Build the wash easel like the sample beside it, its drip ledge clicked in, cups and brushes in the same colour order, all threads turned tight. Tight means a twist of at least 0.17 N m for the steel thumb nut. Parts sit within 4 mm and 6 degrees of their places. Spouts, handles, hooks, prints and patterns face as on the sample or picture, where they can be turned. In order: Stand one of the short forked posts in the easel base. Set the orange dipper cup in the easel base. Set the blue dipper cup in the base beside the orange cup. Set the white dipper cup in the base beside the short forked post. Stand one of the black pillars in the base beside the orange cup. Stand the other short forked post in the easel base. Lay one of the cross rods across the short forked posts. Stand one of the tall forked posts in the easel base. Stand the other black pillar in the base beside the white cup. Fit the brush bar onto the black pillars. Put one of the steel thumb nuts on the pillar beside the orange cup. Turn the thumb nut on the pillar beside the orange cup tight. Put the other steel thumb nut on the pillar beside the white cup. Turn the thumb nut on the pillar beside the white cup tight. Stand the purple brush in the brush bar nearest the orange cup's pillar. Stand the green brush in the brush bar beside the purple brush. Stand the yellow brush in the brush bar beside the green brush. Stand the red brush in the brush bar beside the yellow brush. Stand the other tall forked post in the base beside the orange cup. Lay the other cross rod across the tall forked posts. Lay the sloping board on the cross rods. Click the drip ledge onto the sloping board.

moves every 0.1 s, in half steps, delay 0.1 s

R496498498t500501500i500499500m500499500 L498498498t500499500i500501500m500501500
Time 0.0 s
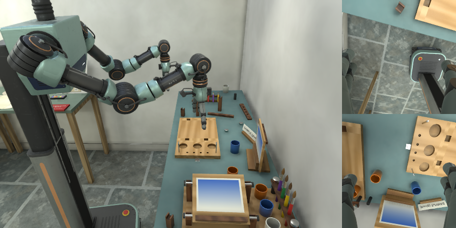C529 R521628463500600500491500600126t500425646i512574647m488574647e446592445 L484635586500600500509500400126t500575645i512426647m488426647e409604578

R490506481500506498500t500509500i500491500m500491500 Lt500491500i500509500m500509500
R479518457500514496500t500512500i500488500m500488500 Lt500488500i500512500m500512500
R465530430503522490500t500511499i500489499m500489499 Lt500489500i500511500m500511500
R455536413504526484500t500508499i500490499m500490499 Lt500492500i500511500m500511500
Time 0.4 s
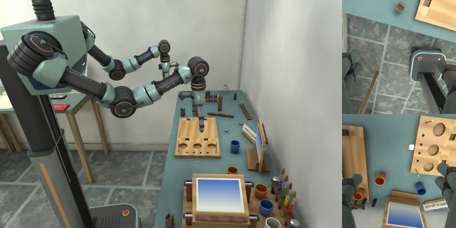C529 R519630457502600500498500600111t500435646i512563647m488563647e444595444 L484636586500600500509500400112t500565646i512436647m488436647e409604578

R450542404504528486500t500506500i500489500m500489500 Lt500494500i500511500m500511500
R450544402503530492500t500506500i500488500m500488500 L496496498t500494500i500511500m500511500
R452544402502528498500t500506500i500488500m500488500 Lt500494500i500511500m500511500
R455546400502528504500t500507500i500488500m500488500 Lt500493500i500511500m500511500
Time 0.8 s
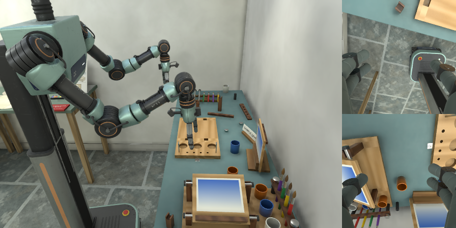C529 R509639438510599501518497598089t500444646i512550647m488550647e431609432 L484635586500600500509500400090t500557646i512449647m488449647e409604578

R454546402501526508500t500508500i500488500m500488500 Lt500492500i500511500m500511500
R455544400501524512500t500509500i500488500m500488500 Lt500492500i500511500m500511500
R454542402499520512500t500509500i500488500m500488500 Lt500491500i500512500m500512500
R454544402499520512500t500509500i500488500m500488500 Lt500491500i500511500m500511500
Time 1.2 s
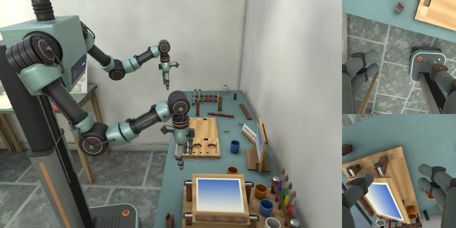C529 R500648418505600501535498594065t500453646i512535647m488535647e423615414 L484635586500600500509500400068t500548646i512463647m488463647e409604578

R452546402499518508500t500509500i500495500m500495500 Lt500491500i500505500m500505500
R452544404500516504500t500512500i500495500m500495500 Lt500489500i500504500m500504500
R452544404500514500500t500512500i500496500m500496500 Lt500489500
R454548404500514500500t500505500i500499500m500499500 Lt500491498i500509498m500509498
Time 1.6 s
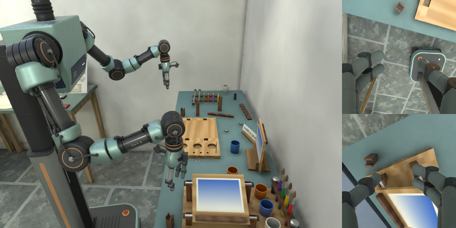C529 R491658399500600500546500589044t500466646i512527647m488527647e415615394 L484635586500600500509500400048t500535646i512470647m488470647e409604578

R462552425500510500500t500509498i500491498m500491498 Lt500496500i500501500m500501500
R475558451500508500500t500504500i500499500m500499500 Lt500498500i500499500m500499500
R486544478t500509498i500494499m500494499
R497520494t500518494i500488496m500488496
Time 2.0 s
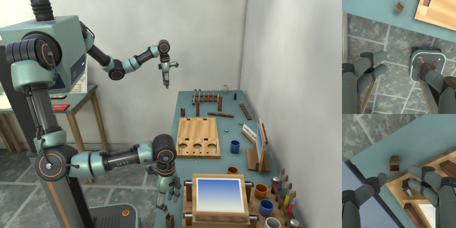C529 R484669385500600500553500585031t500474645i512522646m488522646e405612381 L484635586500600500509500400039t500529646i512473647m488473647e410604578

Rt500499501i500503501m500503501
hold
hold
R496498500
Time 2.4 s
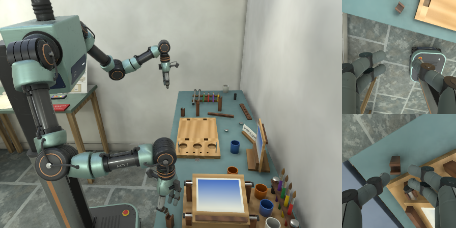C529 R485670385500600500552500585026t500478645i512521646m488521646e405612381 L484635586500600500509500400040t500529646i512472647m488472647e410604578

Rt500499500i500501500m500501500
R496496500 L496496500
R496496500
hold
hold
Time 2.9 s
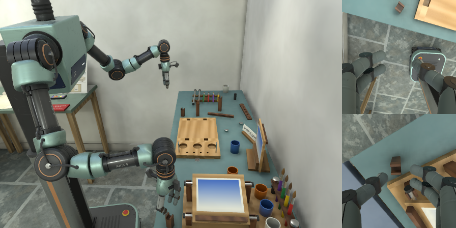C529 R484670385500600500552500585032t500475646i512524647m488524647e405612380 L484635586500600500509500400040t500529646i512472647m488472647e409604578

R496500500
R494512495500502500500
R493526493
R492534495
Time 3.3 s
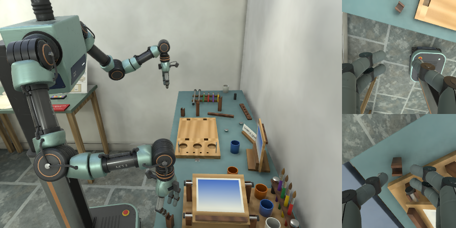C529 R484672384500600500553500585032t500475646i512524647m488524647e404612380 L484635586500600500509500400040t500529646i512472647m488472647e409604578

R496536498
R498536500
R498532500
R498518500
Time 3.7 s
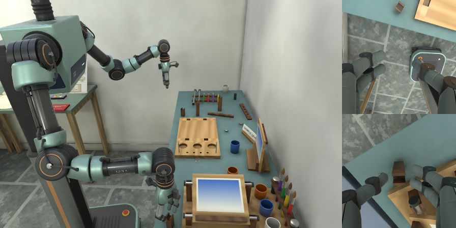C529 R483680384499600500553500585032t500475646i512524647m488524647e404613383 L484635586500600500509500400040t500529646i512472647m488472647e409604578

hold
L496498500
R498498500
hold
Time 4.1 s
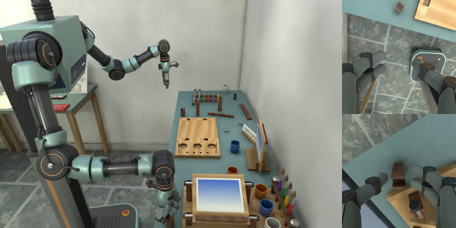C529 R483681384500600500553500585032t500475646i512524647m488524647e404613384 L484635586500600500509500400040t500529646i512472647m488472647e409604578

hold
hold
R500498500
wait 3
Rt500505500i500495500m500495500
hold
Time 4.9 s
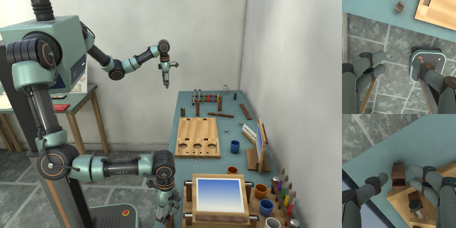C529 R483681384500600500553500585032t500475646i512524647m488524647e404613384 L484635586500600500509500400040t500529646i512472647m488472647e409604578

Rt500505500i500495500m500495500
Rt500505500i500495500m500495500
Rt500505500i500495500m500495500
Rt500505500i500495500m500495500
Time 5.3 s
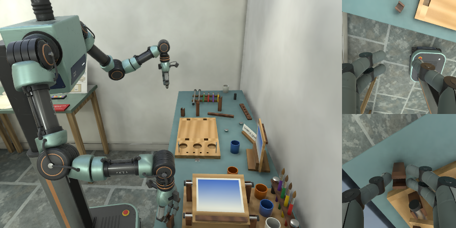C529 R483681384500600500553500585019t500481646i512518647m488518647e404613384 L484635586500600500509500400040t500529646i512472647m488472647e409604578

Rt500501500i500494500m500499500
Rt500506498i500496498m500495498
Rt500516493i500489495m500488495
Rt500525487i500482492m500481492
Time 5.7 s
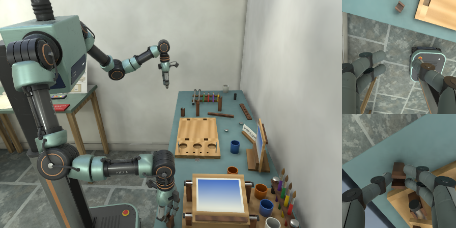C529 R483681384500600500553500585014t500484646i512514646m488515647e404613384 L484635586500600500509500400040t500529646i512472647m488472647e409604578

Rt500523487i500484492m500480491
Rt500517492i500491497m500480492
Rt500514494i500494498m500481493
Rt500513494m500482493
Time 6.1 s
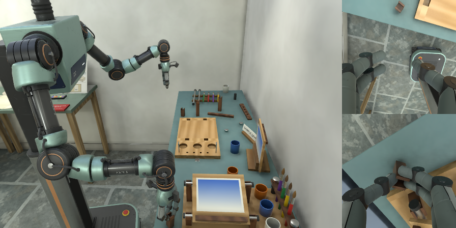C529 R483681384500600500553500585004t500489643i512507644m488515646e404613384 L484635586500600500509500400040t500529646i512472647m488472647e409604578

Rt500510496i500497499m500485494
R491492505500494500500t500507498i500500501m500488496
R480474514500484500500t500502499i500503501m500492497
R459466528500474500500t500502500i500503501m500494498
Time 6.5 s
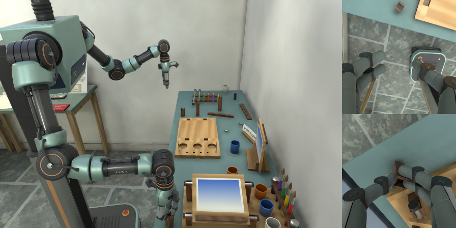C529 R482680384500600500551500586005t500488644i512508645m488514646e404613383 L484635586500600500509500400040t500529646i512472647m488472647e409604578

R435468545500470500500t500504499i500501500m500493498
R417476557500466500500t500504499i500499500
R415478563500464500500t500505498i500498499
R415480563502464500500m500493497
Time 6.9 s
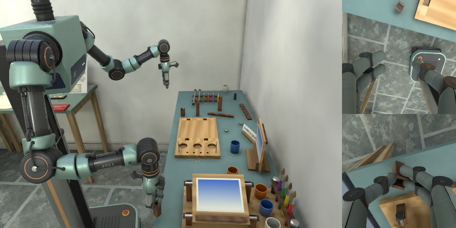C529 R469674394500600499531501595006t500488645i512509645m488513647e392614382 L484635586500600500509500400040t500529646i512472647m488472647e409604578

R415482563502468500500i500498499
R415482561500470500500t500505498i500498500m500492497
R415482563500472500500
R413480563500476502500
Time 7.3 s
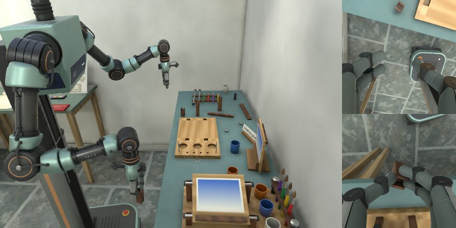C529 R452671407501600500508500600006t500488645i512508645m488513646e376616388 L484635586500600500509500400040t500529646i512472647m488472647e409604578

R415482563500480502500
R423482556500482500500t500507498i500498499m500491497
R437486545502486500500
R457490529t500509496i500496498m500490496
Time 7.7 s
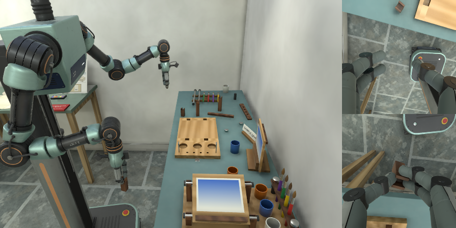C529 R436667419501600500494500600006t500488645i512508645m488513647e359616405 L484635586500600500509500400040t500529646i512472647m488472647e409604578

R479496512500498502500t500510496i500495498m500488496
hold
R500500498t500511496i500495498m500486495
Rt500512495i500494498m500486494
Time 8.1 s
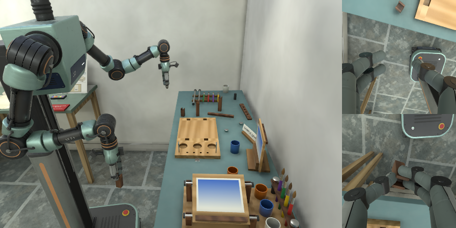C529 R432666422500600500492500600004t500489645i512507645m488513647e353614414 L484635586500600500509500400040t500529646i512472647m488472647e410604578

Rt500513494m500485493
Rt500514494i500493497m500484493 B501501500
B505505498
Rt500515493i500492497m500482493 B510512497
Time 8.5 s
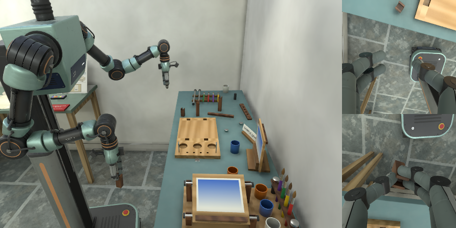C529 R432666422500600500492500600003t500489645i512506645m488513647e353614414 L484635586500600500509500400040t500529646i512472647m488472647e410604578

Rt500516492i500491496m500481492 B516519495
B522525493
Rt500518492i500491496m500480491 B528531491
B532536490
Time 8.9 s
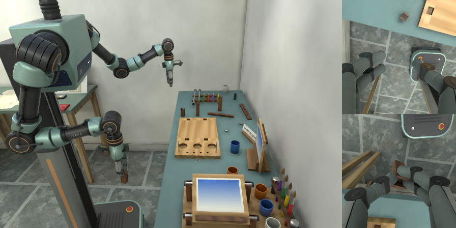C529 R437666429500600500493500600003t500489645i512506645m488513647e358614421 L492635592500600500507500400040t500529646i512472647m488472647e416604584

Rt500519491i500489495m500478490 B535540489
Rt500520490m500477489 B540545487
Rt500520489i500488494m500476488 B543549486
B545551486
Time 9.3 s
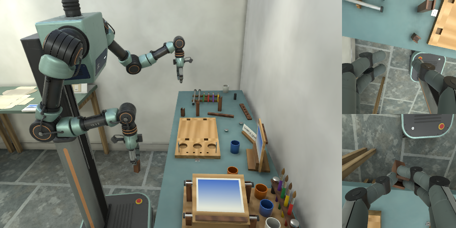C529 R449666445500600500497500600002t500490645i512505645m488513647e369614439 L509635606500600500504500400040t500529646i512472647m488472647e433604600

Rt500522488i500487493m500475487 B547553485
B550556484
R500500500t500523487i500486493m500473486 B549555484
B550555484
